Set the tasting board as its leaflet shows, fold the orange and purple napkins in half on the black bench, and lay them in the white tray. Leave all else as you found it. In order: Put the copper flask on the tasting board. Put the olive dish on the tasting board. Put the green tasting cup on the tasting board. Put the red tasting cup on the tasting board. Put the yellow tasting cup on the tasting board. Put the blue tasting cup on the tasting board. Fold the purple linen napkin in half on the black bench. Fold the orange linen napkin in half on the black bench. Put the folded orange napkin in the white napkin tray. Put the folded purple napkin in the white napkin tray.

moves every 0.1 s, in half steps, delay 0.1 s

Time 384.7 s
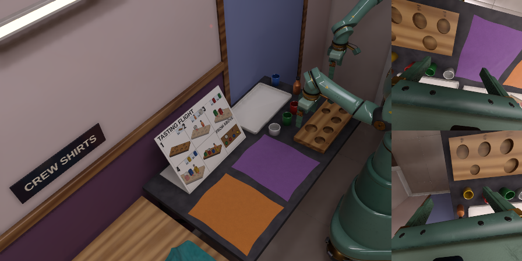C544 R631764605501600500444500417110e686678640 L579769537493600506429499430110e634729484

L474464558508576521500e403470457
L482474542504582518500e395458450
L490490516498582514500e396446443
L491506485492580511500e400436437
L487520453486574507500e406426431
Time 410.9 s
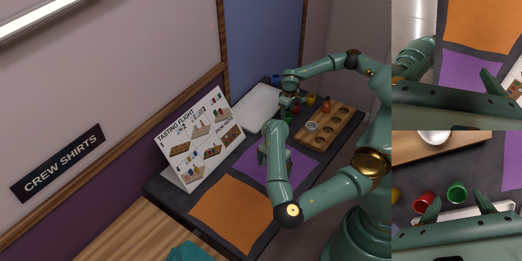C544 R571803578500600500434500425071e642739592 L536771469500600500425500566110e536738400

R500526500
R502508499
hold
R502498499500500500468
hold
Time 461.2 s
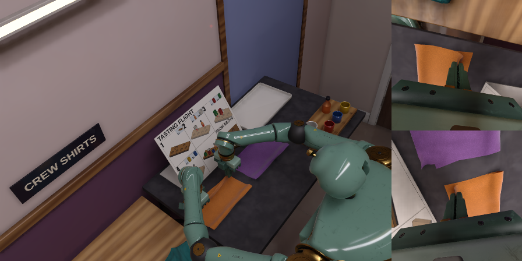C544 R493809496500600500575500433002e565753500 L458808455501600500425500567002e469761384

R502500499
hold
hold
R501512494 L499512498
R502524492500500500526 L498524497500500500526
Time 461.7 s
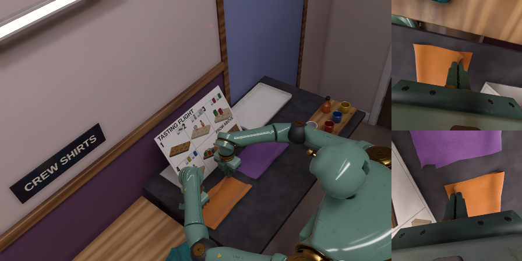C544 R493809496500600500575500433002e565753500 L458808455500600500425500567002e469761384

R501520494 L501520497
hold
L502498499
R500498500 L500498500
R494498506502500503500 L492498505503500505500
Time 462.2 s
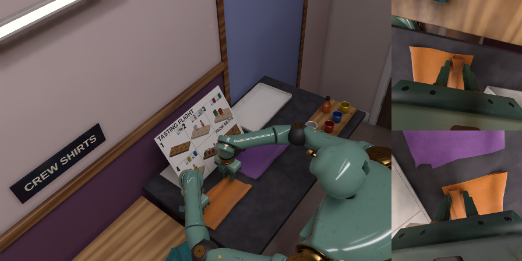C544 R493812495500600500575500433028e565755499 L457811455500600500425500567028e470763384

R487498513507500507500 L486498511505502508500
R484498515508500509500 L484498515508502509500
R482498516508500509500 L483500518508500509500
R482500516509500511500 L482500516509500511500
R482500516509500511500 L482498516509500511500
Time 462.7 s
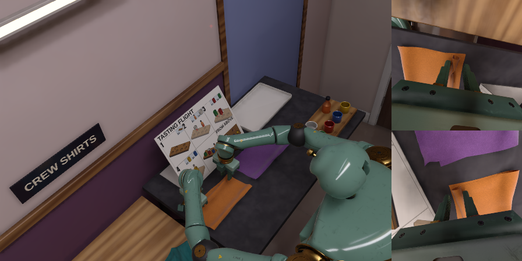C544 R489812498494600505574508434028e565756499 L454811458494600505426492567028e470764384

R484498515508500509500 L484498515508500509500
R485494514507500507500 L487496513507500507500
R493476507 L492478505506500506500
R502456496501500502505 L503456498503500501505
R526446474497500499500 L527446478498500497500
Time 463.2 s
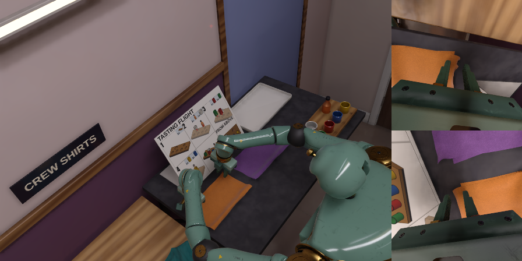C544 R485811502488599511574517434028e565755499 L450810462487598512427482566028e470764384

R548450453494500494511 L554450458494500494512
R566468436492500491500 L572470442490500492500
R576490426490500488507 L583492433488500489507
R582502420489500486500 L588504430487500487500
R578504424489502486500e524518515 L583504433489500486503
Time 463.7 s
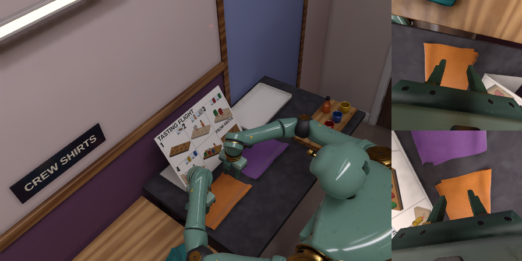C544 R496801491491599507574512434048e572751506 L461800452491599508426488567047e465759375

R561508442491500489500 L564506447490500488500
R538514464493500493500 L542510466
R519510481 L523508483495500496500
R507504493498500497503
hold
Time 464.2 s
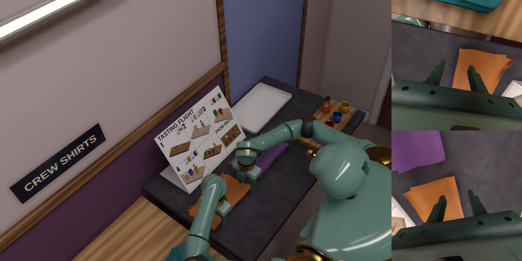C544 R511803476499600500574501433048e576755508 L478802439499600501426499567050e463758369

R502500499500500500500
hold
hold
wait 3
L501498497
hold
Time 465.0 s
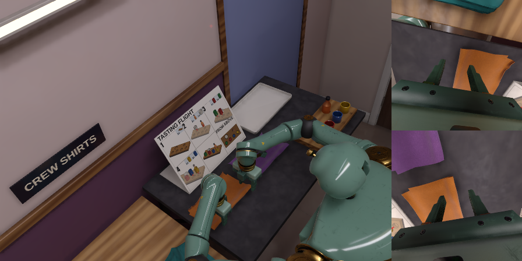C544 R511803476500600500574500433051e576755508 L478802439500600500426500567050e463758369

hold
hold
R500520504 L500520507e508524505
R501542509 L497542514
R501552509 L496552512
R500550504501500502500 L497548507503500501500
